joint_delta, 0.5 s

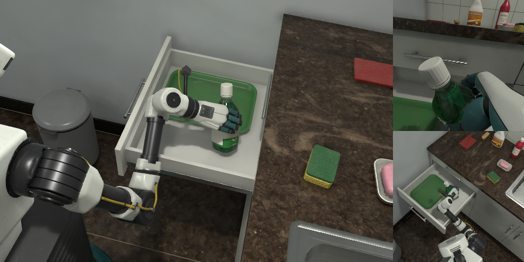R joints 35 20 105 -37 -93 93, 555 -474 759, 51 -32 -80, -17 -95 27, 71, tips 15 5 124, 21 92 125, 4 91 125, -13 87 122, -28 87 109. Torso joints 120. Camera -295 -517 1710, 63 10 -77, 23 -97 7

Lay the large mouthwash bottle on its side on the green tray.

R571493444559522273485t502542492i500472498m500486498r500494500
